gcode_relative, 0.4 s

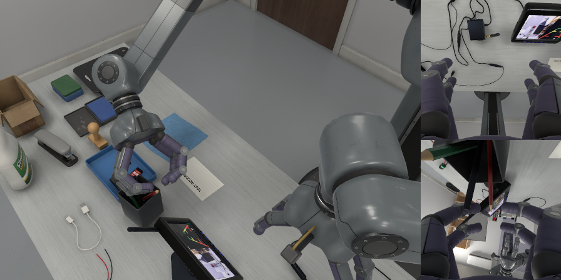R 745 -265 150, 20 80 -57, -98 12 -19, 35, tips 22 -27 156, 22 28 156, -22 28 156, -22 -28 156. L 657 39 216, 0 0 -100, 0 -100 0, 151, tips 22 88 176, 22 -88 176, -22 -88 176, -22 88 176. Camera 932 109 777, -43 -49 -75, -76 66 0

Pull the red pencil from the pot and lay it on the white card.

T1 G91 G1 X3.3 Y-2.2 Z-15.7 A0.0 B0.0 C0.0 S24.5
T1 M100 (thumb) 0.0 3.3 0.3
T1 M100 (index) 0.0 -6.0 0.0
T1 M100 (middle) 0.0 -6.0 0.0
T1 M100 (ring) 0.0 6.0 0.0
